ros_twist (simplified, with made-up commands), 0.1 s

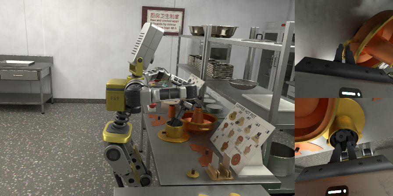R 333 110 136, -40 -8 -91, 12 -99 3, 20. L 467 397 67, 1 -42 -91, 11 -90 42, 10. Base. Camera 110 -1441 690, 0 96 -27, 100 1 5

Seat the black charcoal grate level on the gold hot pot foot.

right_twist: {linear: {x: 0.000, y: 0.000, z: 0.000}, angular: {x: 0.00, y: 0.00, z: 0.00}}
right_gripper: {position: 0.000}
left_twist: {linear: {x: 0.000, y: 0.000, z: 0.000}, angular: {x: 0.00, y: 0.00, z: 0.00}}
left_gripper: {position: 0.000}
cmd_vel: {linear: {x: 0.000, y: 0.000}, angular: {z: 0.00}}
